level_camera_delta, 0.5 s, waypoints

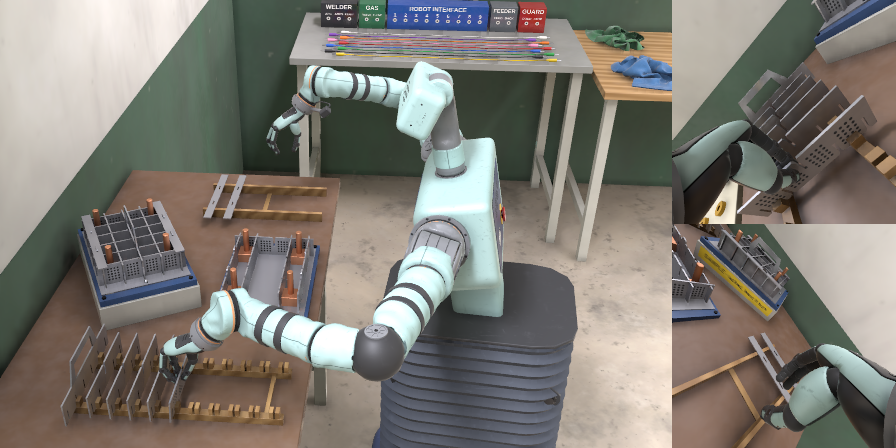R -132 935 1910, 0 100 0, -98 0 -21, 31, tips 13 17 104, 18 61 105, 3 61 105. L -297 1046 1156, -9 100 1, 100 9 -2, 0, tips 13 -32 104, 18 -43 106, 3 -45 106. Base. Camera 1105, 0 52 85, 100 0 0

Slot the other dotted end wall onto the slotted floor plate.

R500500500500500500499t500500500i500500500m500500500 L500479499503500500500t500494498i500504498m500504498 B500500500
